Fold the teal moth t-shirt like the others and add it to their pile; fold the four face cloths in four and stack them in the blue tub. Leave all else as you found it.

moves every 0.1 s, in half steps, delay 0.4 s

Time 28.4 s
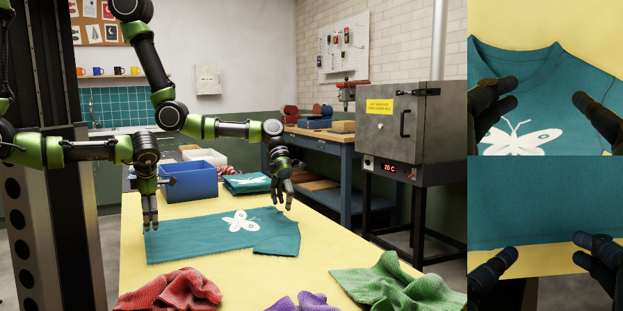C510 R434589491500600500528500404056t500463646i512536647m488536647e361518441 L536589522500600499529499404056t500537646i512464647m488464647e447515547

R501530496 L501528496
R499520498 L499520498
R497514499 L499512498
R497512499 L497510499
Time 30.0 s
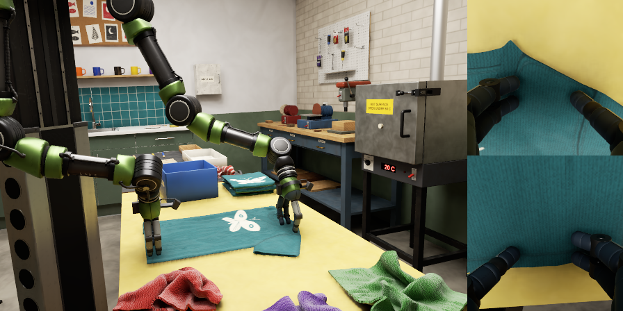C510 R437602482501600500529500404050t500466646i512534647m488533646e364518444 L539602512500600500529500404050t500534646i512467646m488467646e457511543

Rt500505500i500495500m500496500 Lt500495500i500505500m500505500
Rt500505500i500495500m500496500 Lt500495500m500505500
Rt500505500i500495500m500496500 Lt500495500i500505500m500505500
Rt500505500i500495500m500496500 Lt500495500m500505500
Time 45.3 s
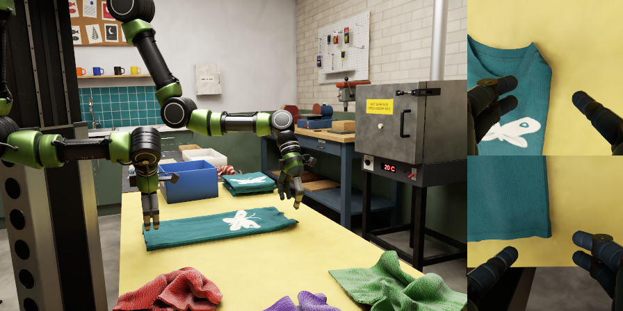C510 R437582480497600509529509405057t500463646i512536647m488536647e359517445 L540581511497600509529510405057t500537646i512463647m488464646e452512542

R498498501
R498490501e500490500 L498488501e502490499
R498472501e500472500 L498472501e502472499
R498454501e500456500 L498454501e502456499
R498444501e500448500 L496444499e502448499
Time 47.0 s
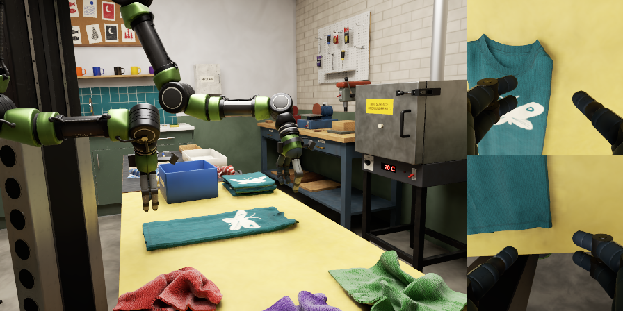C510 R438569481497600508527509404058t500462646i512537647m488537647e360505445 L539569512498600509527509404058t500538646i512463647m488463646e452500542

R558514517502544499500 L416514545504546501500
R560512517502544499500 L417514543504546501500
R558514517499544498500 L416514541504546501500
R559514519499544498500 L418514539504546501500
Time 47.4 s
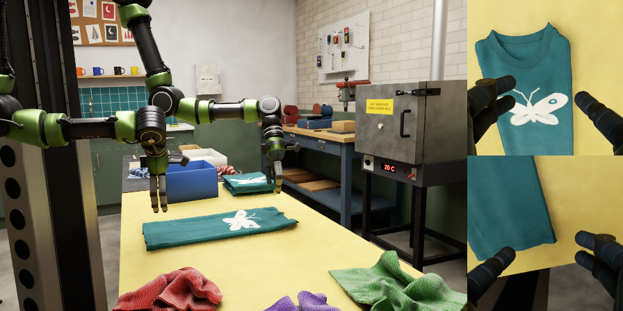C510 R447571483499600508507508401062t500460646i512539647m488539647e363506445 L527571518500599510506510401061t500540646i512462647m488461646e443503545

R557514520501544497500 L419514536502544499500
R559512521501544496500 L420514534502544499500
R558514524502544493500 L422516531501544497500
R561516527503544491500 L421516529503542495500
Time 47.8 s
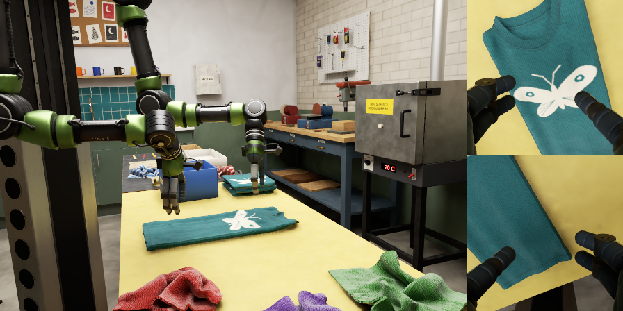C510 R457573486501600509481509402062t500460646i512539647m488539647e369506446 L513573525504599512479513403062t500540646i512462647m488461646e431506548

R560518529503544491500 L422518527503542495500
R560518529503544491500 L424518524502542493500
R560518529503544491500 L426518519500542494500
R558518530505544488500 L428518518500542494500
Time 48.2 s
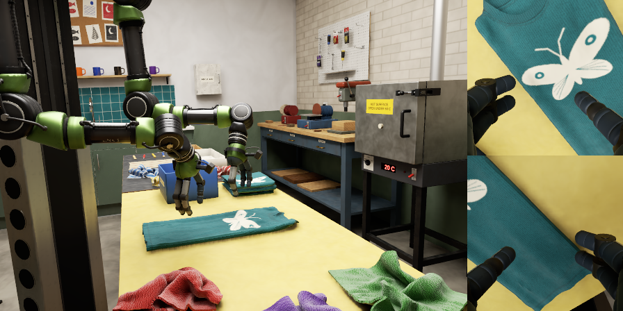C510 R468576490506599508456510411062t500460646i512539647m488539647e374506447 L500576531508599512454514412062t500540646i512461647m488461646e420506550

R553516529503540489500 L434516517501538496500
R548514527503536491500 L440514515501534496500
R538510521502528493500 L451512511501526496500
R528506516503522495500 L463508508501520496500
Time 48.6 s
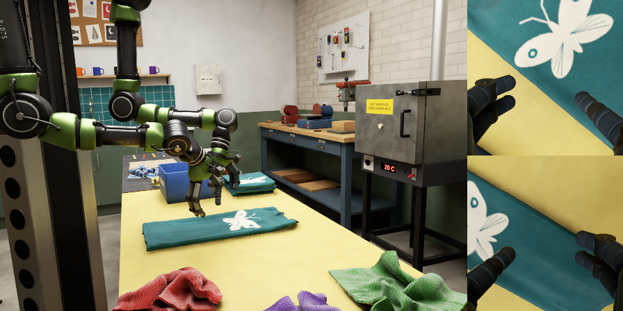C510 R478579495512599508435514425062t500460646i512539647m488539647e380506449 L488579535515598509435517426062t500540646i512461647m488461646e408506551

L478504505
R506500505501506497500
hold
hold
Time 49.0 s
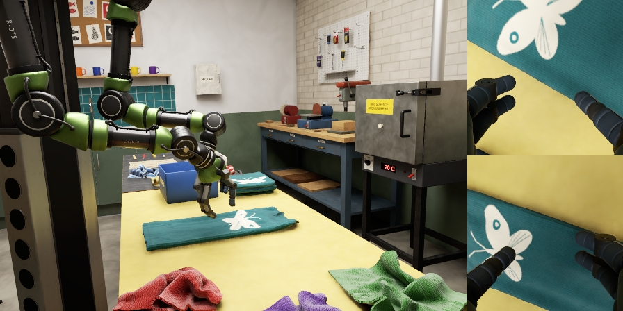C510 R487582499519598506421519441062t500460646i512539647m488539647e387506452 L478582538519598506422519441062t500540646i512461647m488461646e397504552

hold
hold
R497500497 L497500499
R496500495 L499500496500502500500 B500500502
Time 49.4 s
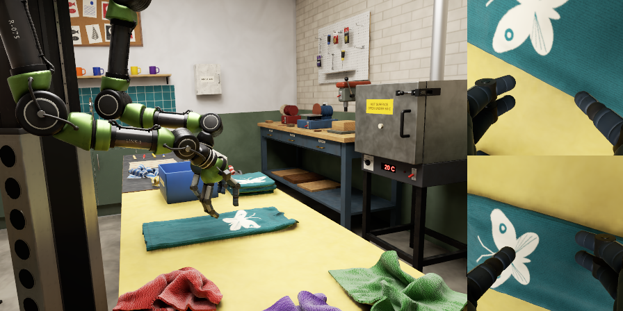C510 R488582500520598506420520443062t500460646i512539647m488539647e388506453 L477582538520598506420520443062t500540646i512461647m488461646e396504552

R495500491500502500500 L498500492 B500501504
R496498489 L499498490500504500500 B500502505
R495498485500504500500 L500498487 B500502506
R497498482500504500500 L502498485500504500500 B500502507
R496498478500504500500 L501500481500504500500 B500502509
R495498474500506500500 L500498477500504500500 B500503510
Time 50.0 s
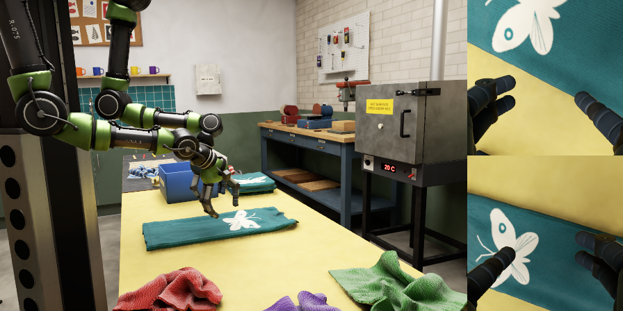C510 R488582500520598506420520443062t500460646i512539647m488539647e388506453 L476583538520598506420520443062t500540646i512461647m488461646e396504552

R492498473 L501498473500506500500 B500503511
R491500469499506498500 L502498470500506500500 B500503513
R493500467499506498500 L502500468500508500500 B500503514
R492500463500508500500 L502498467500508500500 B500504515
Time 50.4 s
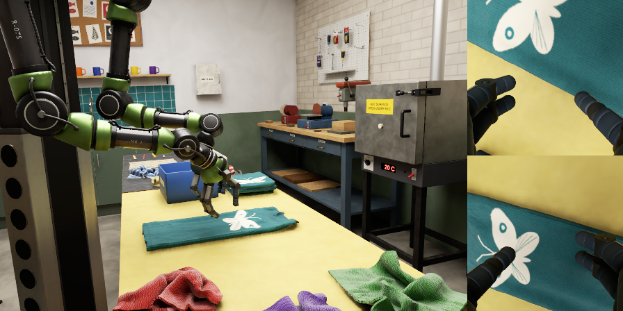C510 R488582500520598506420520443062t500460646i512539647m488539647e388506453 L476583538520598506420520443062t500540646i512461647m488461646e396504555

R492498461500508500500 L502498465500508500500 B500504516
R490498457500510500500 L503498462498508500500 B500505517
R490498455500510500500 L503500458498508500500 B500505518
R490498453500510500500 L503500456500510498500 B500505519
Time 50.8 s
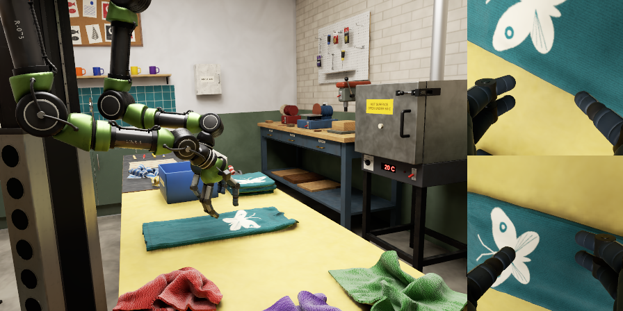C510 R488582500520598506421520443062t500460646i512539647m488539647e388506453 L476583538520598506420520443062t500540646i512461647m488461646e396504557

R490500451498510500500 L503500455500510498500 B500505520
R491500449498510500500 L504498453500510500500 B500505521
R489500445500510498500 L504498451498510500500 B500506522
R488500445500510498500 L503498449500512500500 B500506523
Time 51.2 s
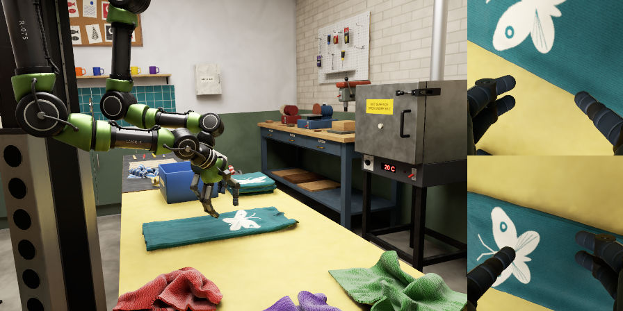C510 R488582501520598507420520443062t500460646i512539647m488539647e388506453 L477582539519598506420519443062t500540646i512461647m488461646e397505561

R488498443500512500500 L503498447500512500500 B500506523
R489498443500512500500 L504498447500512500500 B500506523
R488498439500512500500 L505498445498512500500 B500506524
R487500439500512500500 L506500443498512500500 B500507525
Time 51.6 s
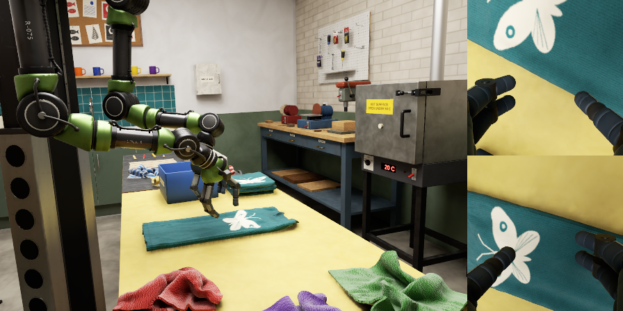C510 R488582501520598507421520443062t500460646i512539647m488539647e388506454 L477582539520598506421520442062t500540646i512461647m488461646e398505566

R488500437498512500500 L502500442500512500500 B500507525
R487500438498514500500 L504498442500512500500 B499507525
R489498438498514500500 L505498442500514500500 B499506525
R488498436500514498500 L504498442498514500500 B500506525
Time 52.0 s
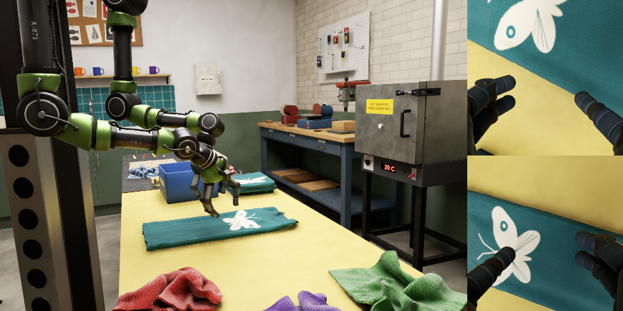C510 R489582501520598507421520443062t500460646i512539647m488539647e387506455 L477582539520598506421520442062t500540646i512461647m488461646e399506571

R487498436500512498500 L505498440498514500500 B500507525
R488500436500512500500 L504500442498512500500 B500507526
R487500437500512500500 L505500442500512500500 B500507526
R488498439500512500500 L504500444500512500500 B500506525
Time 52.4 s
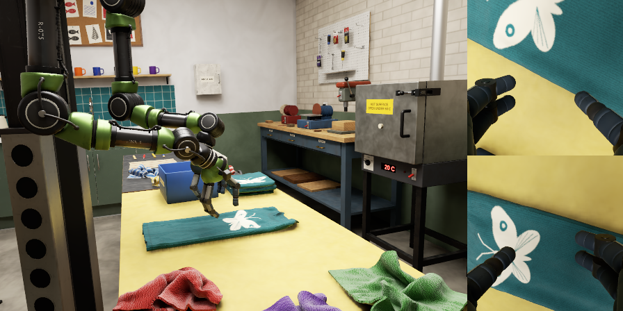C510 R488582501520598506420520443062t500460646i512539647m488539647e387506457 L476582539520598507421520443062t500540646i512461647m488461646e400506574

R488500437498512500500 L505498442500512500500 B500506524
R489498438498512500500 L504498442498512500500 B500506524
R488500438498514500500 L503498444498512500500 B500507524
R488500442500512500500 L506498446500512500500 B500506524
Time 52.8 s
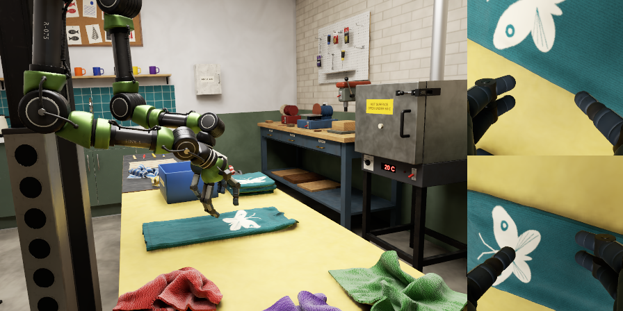C510 R488582501520598507421520443062t500460646i512539647m488539647e385505461 L476583539520598507421520442062t500540646i512461647m488461646e401506577

R489498443500512500500 L504500448500512500500 B500506523
R488498445500512500500 L505498448500512500500 B500506522
R489500445498512500500 L502500449500512500500 B500506522
R489500446498510500500 L504498452498510500500 B500505521
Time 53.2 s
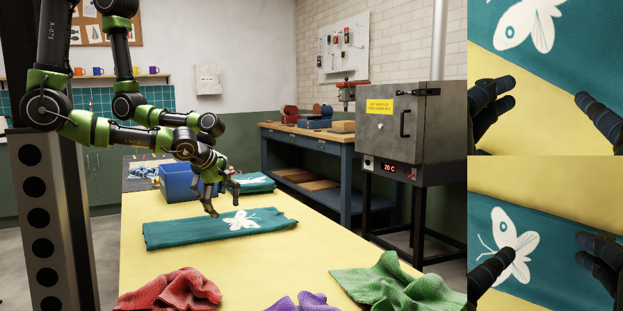C510 R489582501520598506421520443062t500460646i512539647m488539647e385504464 L476582539520598506421519442062t500540646i512461647m488461646e402506578

R489500448498510500500 L502500455498510500500 B500505520
R489498452500510500500 L503498455498510500500 B500505519
R491498454500510500500 L503498457500510500500 B500505518
R491498458500508500500 L503498461500510500500 B499505517
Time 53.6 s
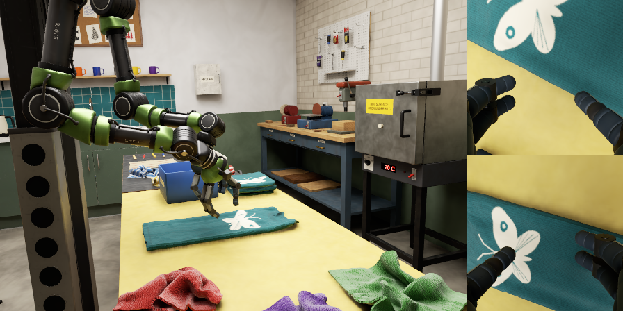C510 R489582501520598506420520443062t500460646i512539647m488539647e384503468 L477583539520598507421520443062t500540646i512461647m488461646e403506579

R491500460500508500500 L502498463500508500500 B499504516
R491500462500508500500 L500500466500508500500 B500504515
R493498464501508498500 L502498467500506500500 B501503514
R494498466498506499500 L504498470500506500500 B500503513
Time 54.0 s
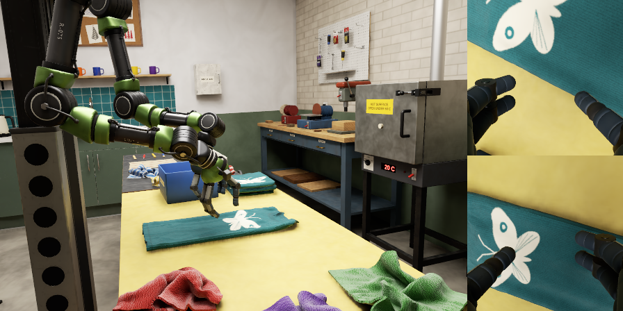C510 R489582500520598506420520443062t500460646i512539647m488539647e383502473 L477582538520598506420520443062t500540646i512461647m488461646e403505580

R495500471498506499500 L503498473500506500500 B500503511
R494500475 L500500477500506500500 B500503510
R493498478500506500500 L499498480 B500502509
R494498481 L500498483498504499500 B500502508
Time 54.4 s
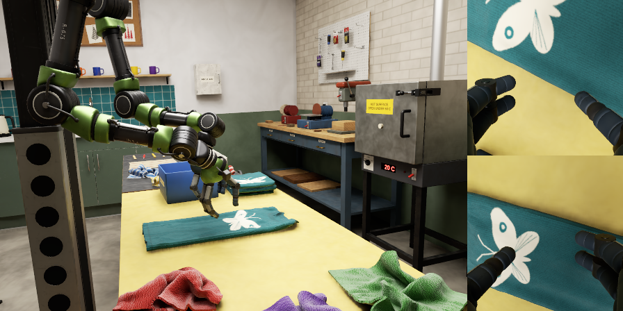C510 R488582500520598507420520443062t500460646i512539647m488539647e383501479 L477582538520598506420520443062t500540646i512461647m488461646e404504580

R496498483500504500500 L499498485 B500502506
R496500488 L500500489 B500502504
R497498492 L498500493500502500500 B500501503
R496498494 L498500495
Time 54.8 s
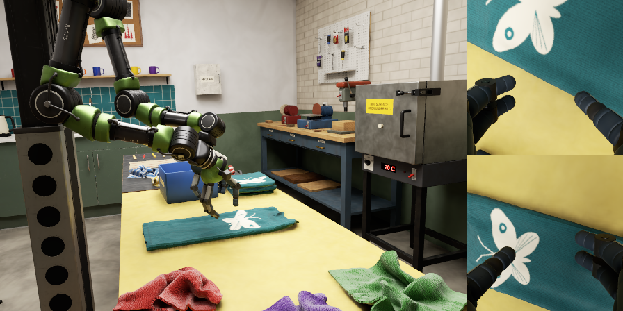C510 R488582500520598506420520443062t500460646i512539647m488539647e383501481 L477582538520598506420520443062t500540646i512461647m488461646e404504580

hold
L499498497
R498500499
hold
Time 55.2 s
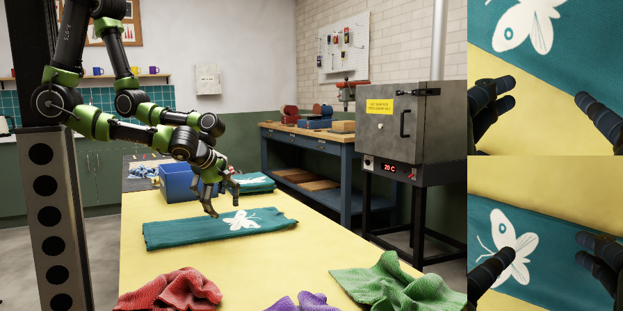C510 R488582500520598506420520443062t500460646i512539647m488539647e382501483 L477583538520598506420519443062t500540646i512461647m488461646e404504581

hold
hold
R499518504499506508500 L500518500499506508500
R500538506496510516500 L503538499497510514500
R503552510496514520500 L505554498496514520500
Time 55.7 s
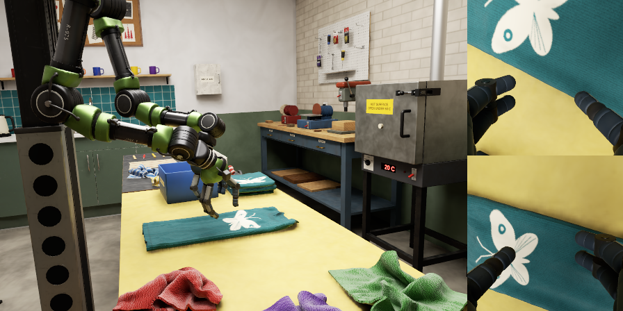C510 R488582499520598506420520443062t500460646i512539647m488539647e382500483 L477582538520598506420519443062t500540646i512461647m488461646e404504580

R505556509494516521500 L508558497496514522500
R505558509494516521500 L508558497495516524500
R503556510494514521500 L506554496494514521500
R500542506496510516500 L503540499496510516500
R499528504 L497526501
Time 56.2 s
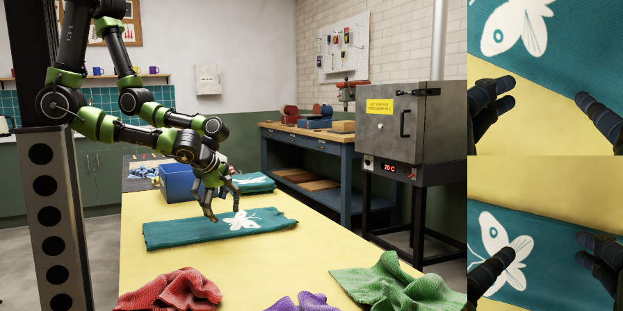C510 R488589500512599504416512447062t500460646i512539647m488539647e389503482 L477589537512599503416512448062t500540646i512461647m488461646e413501577

R497516503 L495516502
R495512502 L496512500
R497512501 L496512500
R498512499 L497512501
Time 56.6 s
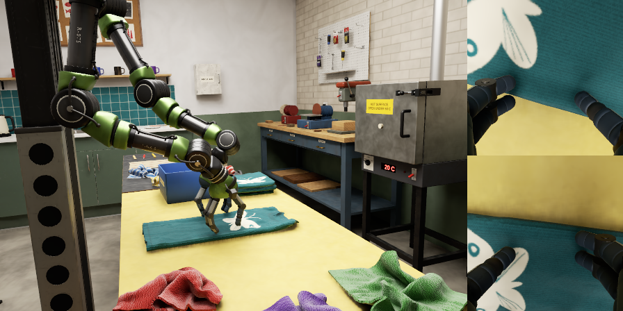C510 R489597501501600500411501454062t500460646i512539647m488539647e395504481 L478597536501600500411501453062t500540646i512461647m488461646e426495572

R500514500 L499514502
R499514502 L499514502
hold
R497504501
